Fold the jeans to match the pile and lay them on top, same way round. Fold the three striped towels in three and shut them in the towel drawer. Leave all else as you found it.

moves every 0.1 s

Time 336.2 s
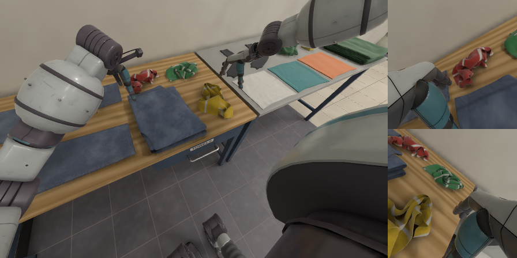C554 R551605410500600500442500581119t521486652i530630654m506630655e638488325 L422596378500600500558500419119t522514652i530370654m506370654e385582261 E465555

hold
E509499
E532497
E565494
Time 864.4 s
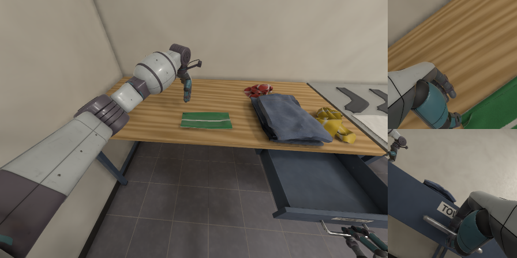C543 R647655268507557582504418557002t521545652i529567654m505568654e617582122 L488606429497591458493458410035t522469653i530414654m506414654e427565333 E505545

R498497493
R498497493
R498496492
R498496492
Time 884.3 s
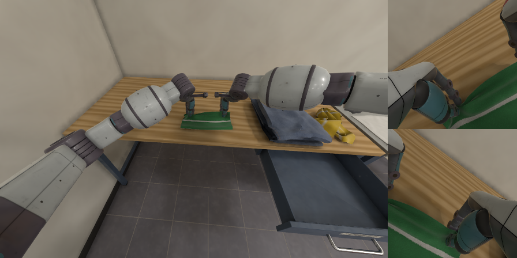C543 R544618407500600498502502600000t521545654i532562655m507562655e625531305 L493618409500600499499499400000t522454654i537437654m506438654e401588317 E505545

R500479491 L499481492501502500500
R500482490500501499500 L499482492501502500500e494492501
R500480490501501499500 L499481492e494490501
R500480489502501500500 L500481490501501500500
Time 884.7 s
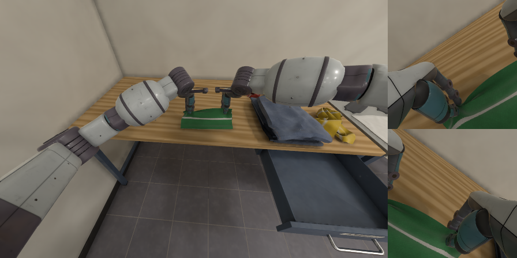C543 R544608403501600501503499600000t521545654i532562655m507562655e628526302 L493608405500600501497501400000t522454654i537437654m506438655e398585317 E505545

R500482487501501500500 L499482489502501500500
R501481488501501500500 L499481490502501500500
R500481487501501500500 L499482489501501500500
R499482486501501500500 L499483488501501500500
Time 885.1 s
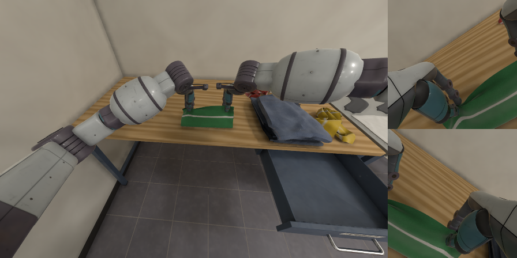C543 R544601398500600503504497600000t521545654i532562655m507562655e632522299 L493601401500600504496504400000t522454654i537437654m506438655e396583317 E505545

R499482486501501499500e508495492 L499483487501501500500
R500483486502501499500e507496493 L499482487501501500500
R499484485 L498482487501501501500
R499483484501501500500 L498483486502501501500
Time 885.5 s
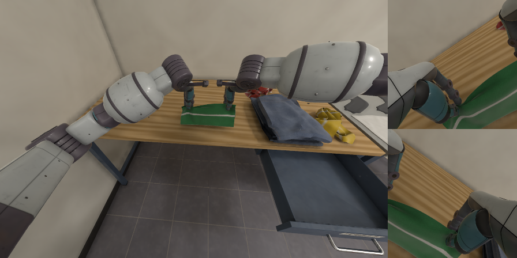C543 R544593391501600506506494600000t521545654i532562655m507562655e634520295 L493593395500600506494506400000t522453654i537437654m506438655e393581316 E505545

R499483483501501500500 L498484485501501500500
R499484483501501500500 L498483485501501500500
R499487485501501500500 L499485487501501500500i492517492e494493500
R499490488 L499490490501501500500
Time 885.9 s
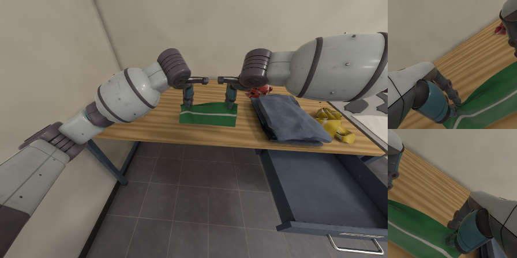C543 R543587385501600508508492599000t521545654i532562655m507562655e637516292 L492587389501600509493509401000t521453654i533435655m506438654e391579316 E505545

R500494493 L499495494
L499498498i498520491
Lt504469487
hold
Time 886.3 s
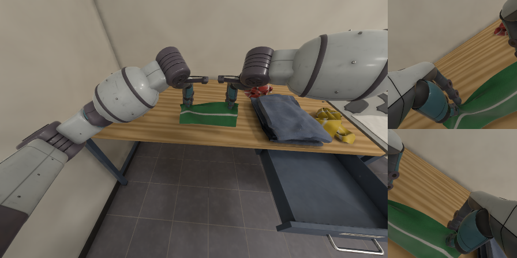C543 R543585383501600508508492599000t521545654i532562655m507562655e638515291 L492586388501600509493509401000t523452654i537437655m506439654e390578316 E505545

Li493518492
Li491516492
hold
Li493517492
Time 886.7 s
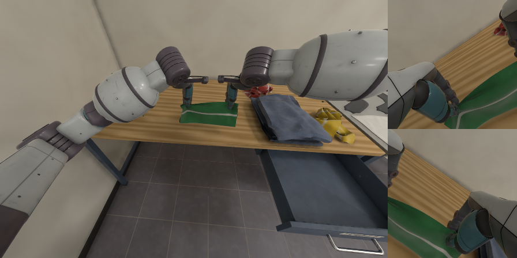C543 R543585383501600508508492599000t521545654i532562655m507562655e638515291 L492585388501600509492509401000t522452653i529433655m506439654e390578316 E505545

Li499522490
hold
Li497521491
hold
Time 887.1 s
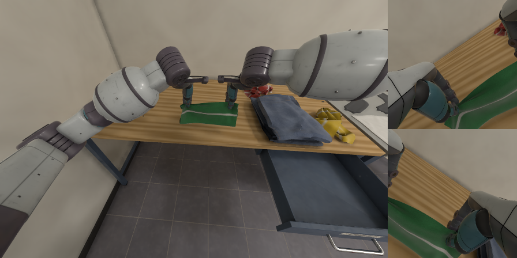C543 R543585383501600508508492599000t521545654i532562655m507562655e638515291 L492586388501600509492509401000t523451653i533434655m506439654e390578316 E505545

hold
hold
hold
Li492518492m501509495
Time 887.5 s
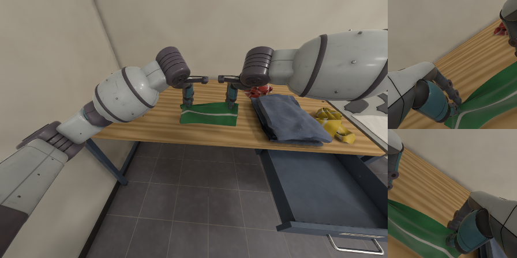C543 R543586383501600508508492599000t521545654i532562655m507562655e638515291 L492586388501600509492509401000t524451653i536436655m506439654e390578316 E505545

hold
hold
Lt503470487i500522490
hold
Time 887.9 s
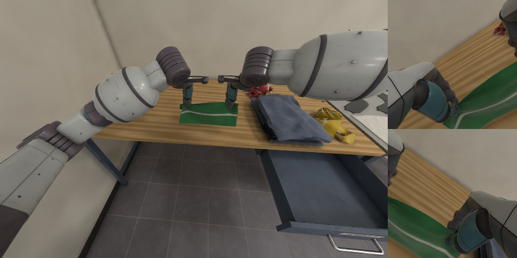C543 R543586383501600508508492599000t521545654i532562655m507562655e638515291 L492586388500600509492509401000t524451653i532434656m506440654e391578316 E505545

hold
Li494520491
Li492518492
hold
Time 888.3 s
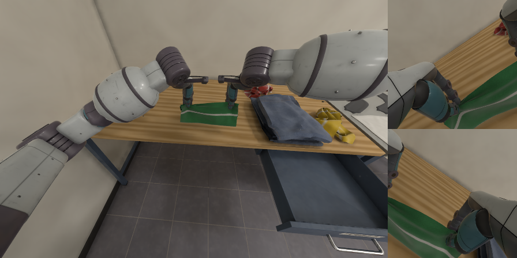C543 R543586383501600508508492599000t521545654i532562655m507562655e638515291 L492586388501600509492509401000t524451653i534435655m506441653e390578316 E505545

Li495520491
hold
R500500500
hold
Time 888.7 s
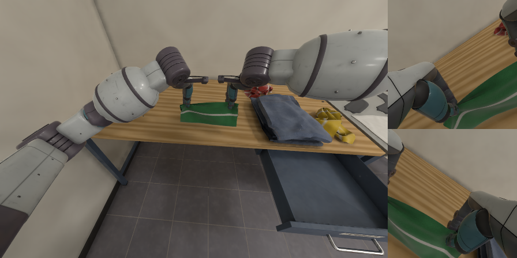C543 R543586383501600508508492599000t521545654i532562655m507562655e638515291 L492586388501600509492509401000t523452654i525433655m506440654e390578316 E505545

hold
hold
hold
Li504523490
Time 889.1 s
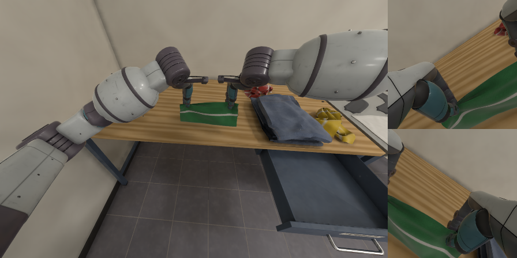C543 R543586383501600508508492599000t521545654i532562655m507562655e638515291 L492586388501600509492509401000t523451653i525433655m506440654e390578316 E505545

hold
hold
hold
hold
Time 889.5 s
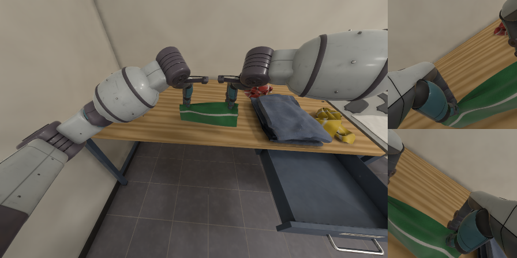C543 R543586383501600508508492599000t521545654i532562655m507562655e638515291 L492586388501600509492509401000t523451653i525432655m506440654e390578316 E505545

hold
hold
hold
hold
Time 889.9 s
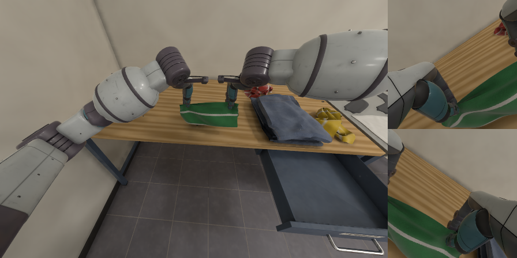C543 R543586383501600508508492599000t521545654i532562655m507562655e638515291 L492586388501600509492509401000t523451653i525432655m506440653e390578316 E505545

hold
hold
hold
B499500500
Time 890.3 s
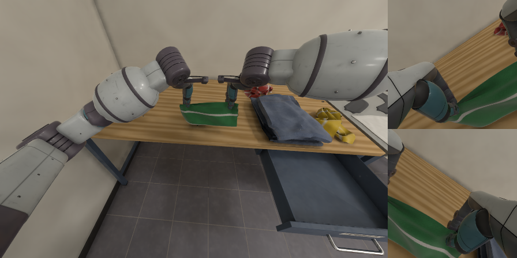C543 R543586383501600508508492599000t521545654i532562655m507562655e638515291 L492586388501600509492509401000t523451653i525432655m506440653e390578316 E505545

B493496500
B483490500
R501498498501500500500 B470482501
B459476501
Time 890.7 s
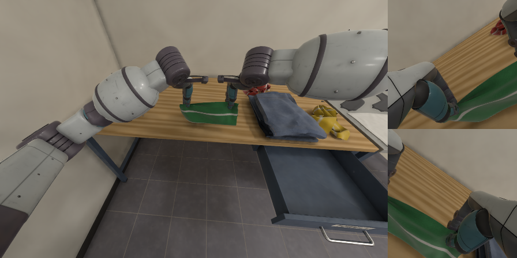C544 R543586383501600508508492599000t521545654i532562655m507562655e637515292 L492586387501600508492508401000t523451653i525432655m506440653e390578317 E505545

B451471501
B447469500
B447468501
B451470501
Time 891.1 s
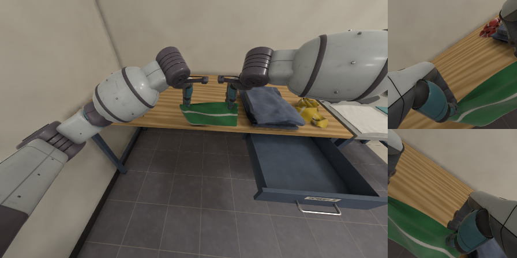C543 R543585384501600508508492599000t521545654i532562655m507562655e638516292 L492585388501600509492509401000t523451653i525432655m506440653e390578316 E505545

R500501501 B457475501
B466480500
B478487500
B490494500
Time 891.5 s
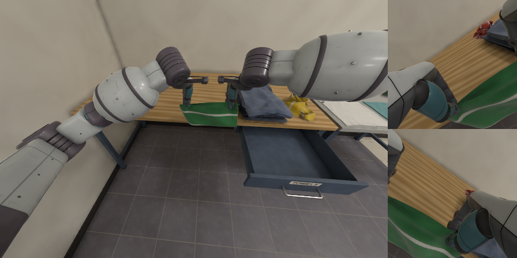C543 R543585384501600509508491599000t521545654i532562655m507562655e637516293 L492585388500600510492510401000t523451653i525432655m506440653e390578318 E505545

B498498500
B501497500
B501494501
B500490500
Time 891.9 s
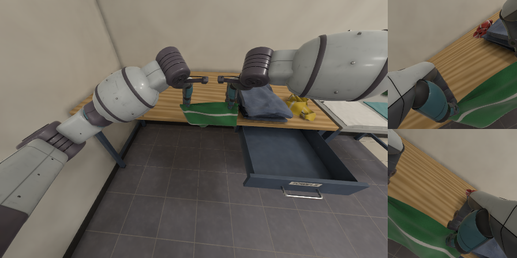C543 R543586383501600508508492599000t521545654i532562655m507562655e638515291 L492586388501600509492509401000t523451653i525432655m506440653e390578315 E505545

B498486500
B498482500
B498480501
B498478500
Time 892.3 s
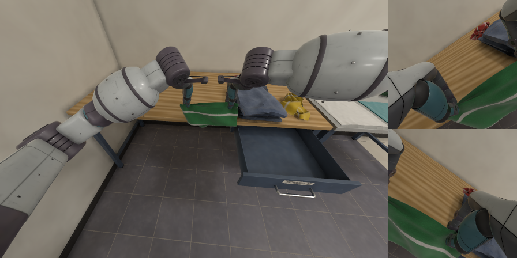C543 R543586384501600508508492599000t521545654i532562655m507562655e637515291 L492586388501600509492509401000t523451653i525432655m506440653e389578316 E505545

B498476500
B498473500
B498470501
B498468501
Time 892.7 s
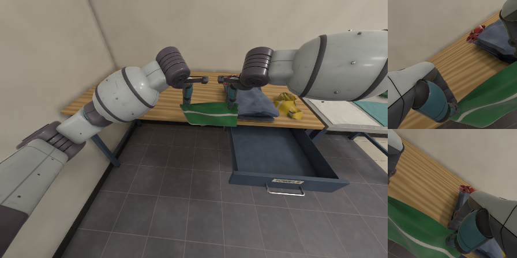C543 R543585384501600508508492599000t521545654i532562655m507562655e636515291 L492586388501600509492509401000t523451653i525432655m506440653e389578316 E505545

B498467501
B498465500
B498464500
B497462501
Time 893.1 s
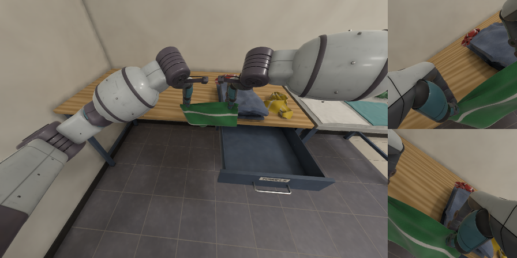C543 R543586384501600508508492599000t521545654i532562655m507562655e636515291 L492586388501600509492509401000t523451653i525432655m506440653e389578316 E505545

B497461501
B497460501
B498460500
B498460500
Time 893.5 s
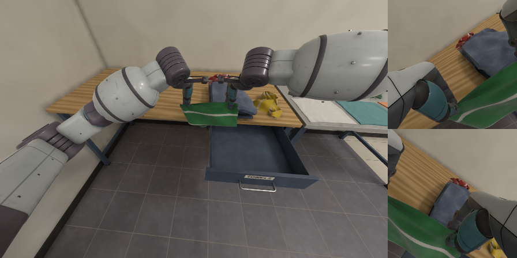C543 R543585384501600508508492599000t521545654i532562655m507562655e636516292 L492586388501600509492509401000t523451653i525432655m506440653e388578316 E505545

B497460501
B497460501
B497460501
B497460500
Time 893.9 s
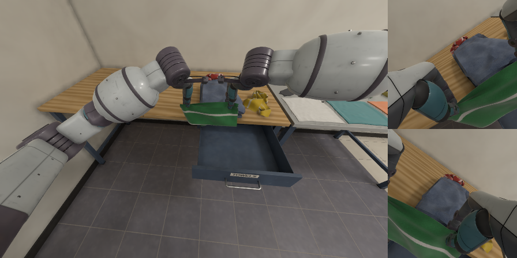C543 R543585384501600508508492599000t521545654i532562655m507562655e638515291 L492586388501600509492509401000t523451653i525432655m506440653e390578316 E505545

B498461501
B498463501
B498465501
B497466500
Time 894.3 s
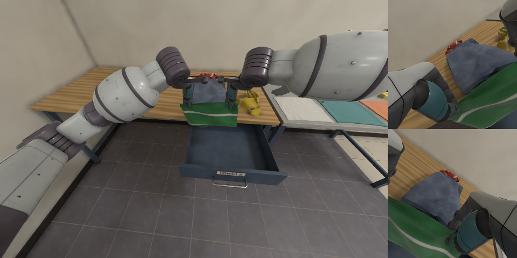C543 R543586384501600508508492599000t521545654i532562655m507562655e636515291 L492586388501600509492509401000t523451653i525432655m506440653e389578316 E505545

B498467500
B498469500
B498472500
B498475501
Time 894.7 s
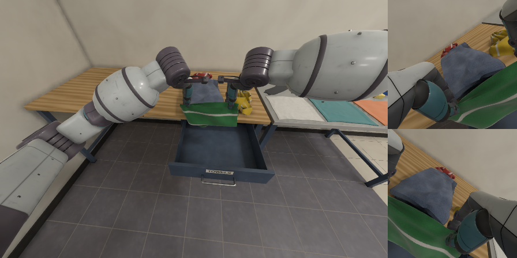C543 R543586384501600508508492599000t521545654i532562655m507562655e636515291 L492586388500600509492509401000t523451653i525432655m506440653e389578316 E505545

B499477501
B499480500
B499482500
B499485500
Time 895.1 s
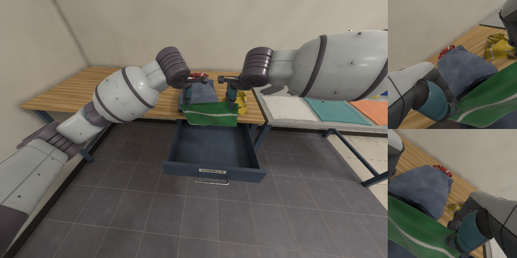C543 R543586384501600508508492599000t521545654i532562655m507562655e637515291 L492586388501600509492509401000t523451653i525432655m506440653e389578316 E505545

B499488500
B499492500
B499495500
hold
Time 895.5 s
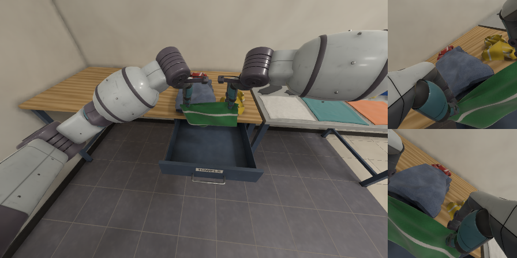C543 R543586384501600508508492599000t521545654i532562655m507562655e638515291 L492586388500600509492509401000t523451653i525432655m506440653e390578316 E505545

hold
hold
hold
hold
hold
